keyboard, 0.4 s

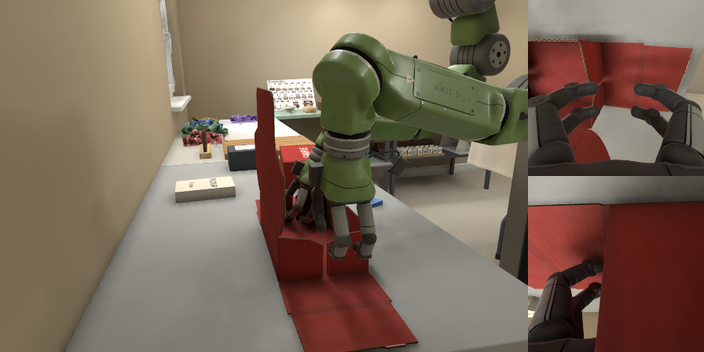R 52 337 787, -44 90 -6, 13 0 -99, 0, tips 19 -9 129, 18 5 129, -18 6 130, -18 -8 130. L 103 255 503, -2 98 18, 13 18 -98, 44, tips 18 30 130, 18 -30 130, -18 -30 130, -18 30 130. Base. Camera 346, -1 28 96, 100 4 0

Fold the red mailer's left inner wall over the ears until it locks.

L> d2 f45 s74 i1 x1
